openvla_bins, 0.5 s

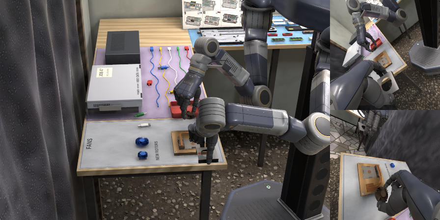R 85 9 1561, 0 86 52, -61 41 -68, 25, tips 15 19 124, 15 74 125, 6 45 63, -10 41 56, -22 41 51. L 124 125 1318, 0 85 53, 7 52 -85, 51, tips 15 -14 124, 23 -80 125, 6 -80 125, -11 -42 56, -22 -42 51. Base. Camera 896, 0 -85 -52

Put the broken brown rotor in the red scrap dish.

121 86 198 127 143 137 26 128 128 128 128 128 128 128 128 128 127 129 128 128 128 128 128 128 128 128 128 128 97 128 128 128 128 128 128 128 128 128 128 128 128 128 128 128 128 128 128
